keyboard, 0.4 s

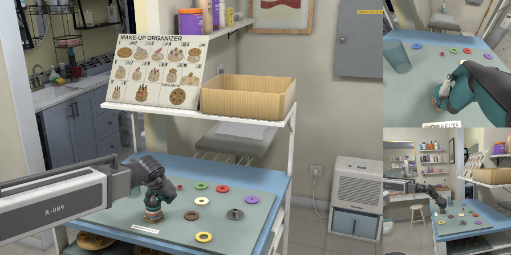R -149 694 1146, -40 89 23, 71 14 69, 19, tips 17 18 122, 15 72 123, 7 33 70, -8 28 64, -17 31 56. Base. Camera 775, -1 35 94, 100 4 0

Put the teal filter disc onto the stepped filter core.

> z8 thumb 0 -8 0 index 0 8 0 middle 0 0 2 ring 0 0 3 little 0 -1 0
